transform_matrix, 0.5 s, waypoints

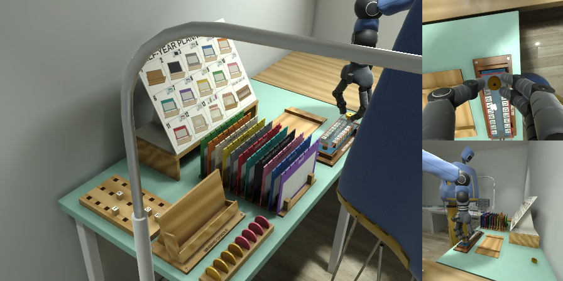R 610 -395 76, 0 1 -100, -99 -17 0, 27, tips 0 -25 176, 15 23 178, -15 24 178. Base. Camera -278 716 856, 71 -44 -56, -53 -85 0
matrix: 0.167 -0.986 -0.003 0.610 -0.986 -0.167 0.010 -0.395 -0.010 0.001 -1.000 0.076; gripper: 0.027; thumb: 0.000 -0.025 0.176; index: 0.015 0.023 0.178; middle: -0.015 0.024 0.178
base: 0.000 0.000 0.000

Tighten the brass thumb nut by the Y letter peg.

matrix: 0.856 -0.516 0.001 0.609 -0.516 -0.856 0.007 -0.394 -0.003 -0.007 -1.000 0.077; gripper: 0.026
